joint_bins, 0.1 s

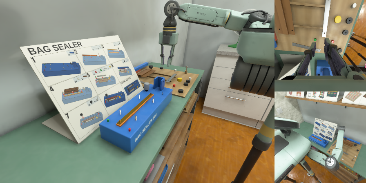R joints 96 105 -74 112 -70 99 106, 569 -258 130, 1 0 -100, -100 -6 -1, 25. Torso joints 607. Base. Camera 323 460 323, 46 -77 -45, -86 -51 0

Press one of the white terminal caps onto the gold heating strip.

129 126 124 115 123 129 113 53 128 128 128 128
